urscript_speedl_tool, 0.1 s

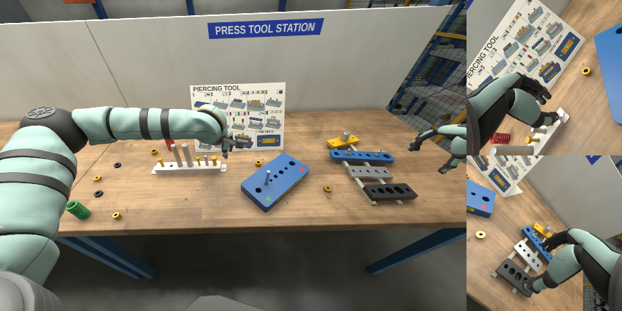R 475 294 292, 0 100 0, -2 0 100, 65, tips 13 0 104, 20 78 106, 5 78 105. L -33 381 425, 1 100 2, -21 2 -98, 24, tips 13 -21 104, 20 -58 105, 5 -58 105. Base. Camera 516, -2 68 73, 100 3 0

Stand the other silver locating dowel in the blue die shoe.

speedl(in_tool([0.000, 0.000, 0.000, 0.00, 0.00, 0.00]), a=5) # right
rq_move(48) # right
set_thumb([0.000, 0.000, 0.000]) # right
set_index([0.000, 0.000, 0.000]) # right
set_middle([0.000, 0.000, 0.000]) # right
speedl(in_tool([-0.204, -0.054, 0.031, 0.00, 0.00, 0.00]), a=5) # left
rq_move(179) # left
set_thumb([0.000, 0.000, 0.000]) # left
set_index([0.000, 0.000, 0.000]) # left
set_middle([0.000, 0.000, 0.000]) # left
set_base([0.000, 0.000, 0.00])
